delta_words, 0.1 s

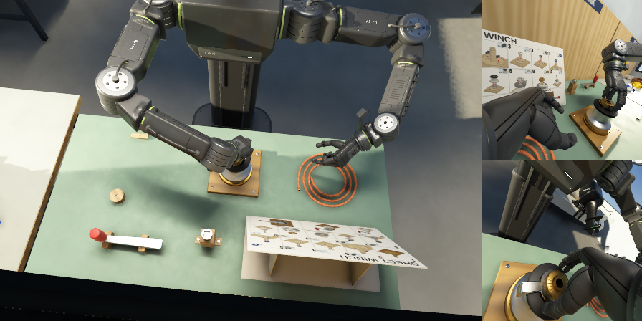R 23 902 426, -1 100 1, 64 0 77, 61, tips 13 2 104, 20 75 105, 5 75 105, -8 34 55, -18 32 51. L 265 869 421, -77 57 28, 34 0 94, 25, tips 13 -13 105, 13 -65 106, 6 -37 62, -8 -34 55, -18 -33 50. Camera 1819, 4 91 41, 100 -4 0

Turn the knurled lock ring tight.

R up 1 near 1 tipaway 0 close 1t500501500i500501500m500500500r500500499l500500500 L right 0 tipaway 0 open 1t500501500i500500500m500500500r500500500l500500500
